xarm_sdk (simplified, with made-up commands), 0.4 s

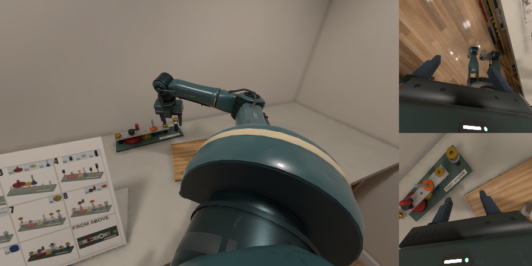R 434 -587 133, 13 -29 -95, -94 -35 -2, 64. L 306 294 338, 0 0 -100, 0 -100 0, 110. Base. Head -66 34. Camera 66 -81 490, 34 -75 -56, -91 -41 0
right.set_servo_cartesian([433.9, -586.6, 132.6, -179.0, -18.4, -69.9])
right.set_gripper_position(494)
left.set_servo_cartesian([306.2, 294.1, 338.4, 180.0, 0.1, 0.0])
left.set_gripper_position(850)
base.move(0.0, 0.0, 0.0)
head.move(-65.6, 34.2)

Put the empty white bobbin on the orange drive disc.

right.set_servo_cartesian([318.7, -569.0, 109.6, -179.5, -18.1, -62.9])
left.set_servo_cartesian([306.1, 294.2, 338.4, 180.0, 0.0, 0.0])
